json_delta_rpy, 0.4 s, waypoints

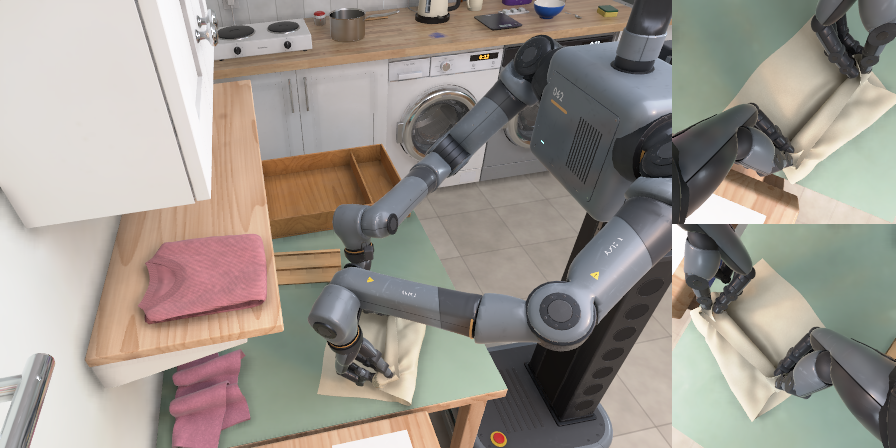R 494 45 865, -69 30 -66, 71 10 -69, 0, tips 15 40 124, 24 52 125, 6 54 125, -13 51 120. L 540 205 865, -71 30 -64, -52 39 76, 0, tips 15 -38 124, 24 -51 125, 6 -54 125, -13 -41 61. Base. Camera 681 720 1699, -9 -76 -64, -99 16 -5

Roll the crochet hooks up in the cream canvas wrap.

{"right": {"position": {"x": 0.3, "y": 0.0, "z": 2.6}, "rotation": {"roll": -0.1, "pitch": -0.2, "yaw": 0.2}, "grip": 0.17, "thumb": {"thumb_x": 1.8, "thumb_y": -11.6, "thumb_z": -0.4}, "index": {"index_x": 1.4, "index_y": 13.5, "index_z": -1.1}, "middle": {"middle_x": 0.0, "middle_y": 9.3, "middle_z": -0.9}, "ring": {"ring_x": -1.3, "ring_y": 11.8, "ring_z": 0.5}}, "left": {"position": {"x": 0.3, "y": 0.1, "z": 2.2}, "rotation": {"roll": 0.0, "pitch": -0.2, "yaw": -0.1}, "grip": 0.17, "thumb": {"thumb_x": 2.7, "thumb_y": 8.6, "thumb_z": -0.6}, "index": {"index_x": 1.2, "index_y": -15.1, "index_z": -1.4}, "middle": {"middle_x": 0.0, "middle_y": -10.6, "middle_z": -1.4}, "ring": {"ring_x": 0.0, "ring_y": 0.8, "ring_z": 6.1}}}
